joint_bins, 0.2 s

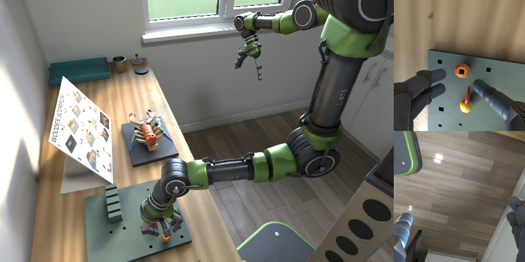R joints 4 51 25 -3 -115 -4, 646 -266 208, 0 0 -100, 100 0 0, 126, tips 0 -75 146, 12 74 147, -12 74 147. L joints 57 -12 97 -9 -54 -162, 258 509 91, -4 -13 -99, 31 94 -14, 36, tips 0 27 145, 12 -26 146, -12 -26 147. Torso joints 822. Base. Camera -108 712 851, 57 -49 -66, -63 -77 3

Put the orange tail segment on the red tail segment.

128 128 128 128 128 128 255 128 128 128 128 128 128 128 128 128 128 128 127 129 128 126 74 128 128 128 128 128 128 128 128 128 128 128 128 128
